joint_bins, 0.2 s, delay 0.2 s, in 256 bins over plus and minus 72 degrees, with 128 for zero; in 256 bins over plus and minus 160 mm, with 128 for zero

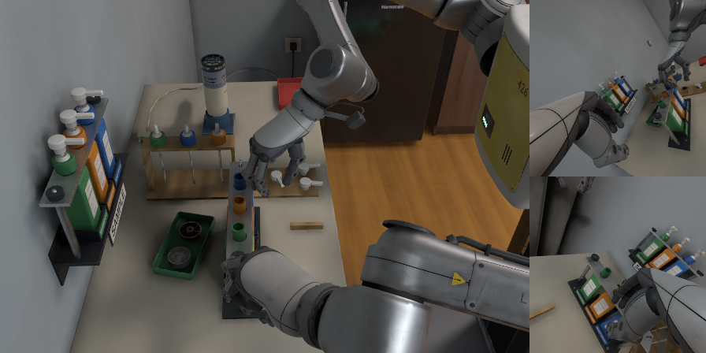R joints 101 39 -91 126 54 -70 94, 553 75 978, 5 -3 -100, 90 42 4, 33, tips 15 26 134, 26 75 135, 7 76 135, -11 43 71. L joints 73 105 -69 114 142 -31 -41, 589 394 1063, 30 -30 -91, -64 64 -42, 29, tips 15 -28 134, 25 -73 135, 7 -73 135, -11 -43 72. Torso joints 637. Base. Camera 575 807 1638, 0 -75 -66, -100 2 -2

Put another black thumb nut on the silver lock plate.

126 130 127 133 130 115 150 81 128 128 128 128 128 128 128 128 128 128 128 128 128 128 128 128 128 128 128 71 128 128 128 128 128 128 128 128 128 128 128 128 127 128 128 128
